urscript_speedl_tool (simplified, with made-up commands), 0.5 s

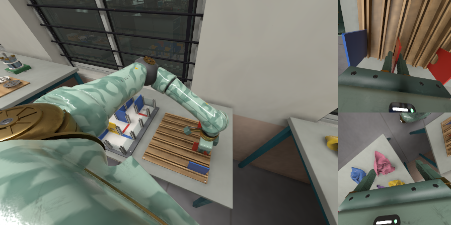R 529 132 -95, 0 100 0, -76 0 65, 110. L 154 521 245, -1 100 0, 35 0 94, 14. Base. Head 41 48. Camera 592, 0 74 67, 100 0 0

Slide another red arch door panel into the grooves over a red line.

right: speedl(in_tool([0.000, 0.000, 0.000, 0.00, 0.00, 0.00]), a=5)
right: rq_move(0)
left: speedl(in_tool([0.000, 0.001, -0.028, 0.00, 0.00, 0.00]), a=5)
left: rq_move(255)
set_base([0.000, 0.000, 0.000])
set_head([0.00, 0.00])
